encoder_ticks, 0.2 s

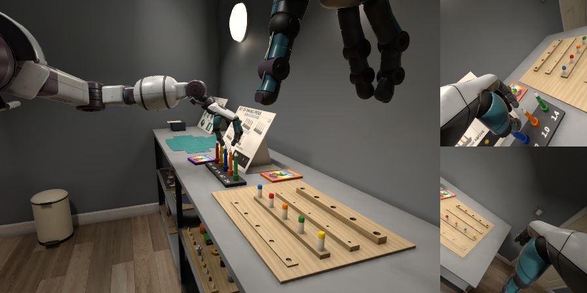R joints 42 108 -4 130 88 -61 43, 546 -408 406, 0 0 -100, 100 0 0, 119, tips 21 -14 152, 30 130 154, 6 130 155. L joints 79 66 -54 97 78 -53 -3, 775 399 161, 6 -2 -100, -88 46 -6, 25, tips 21 -35 153, 34 -81 154, 9 -81 154. Torso joints 463. Base. Camera 323 -657 415, 36 90 -23, 93 -37 -2
2526,3280,2007,3529,3050,1359,2542,119,21,-14,152,30,130,154,6,130,155,2945,2799,1432,3148,2933,1442,2019,25,21,-35,153,34,-81,154,9,-81,154,463,0,0,2048

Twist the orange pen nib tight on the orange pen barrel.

2526,3280,2007,3530,3050,1359,2543,119,21,-14,152,30,130,154,6,130,155,2941,2798,1427,3192,2805,1428,2216,25,21,-36,153,34,-81,154,9,-81,154,463,0,0,2048
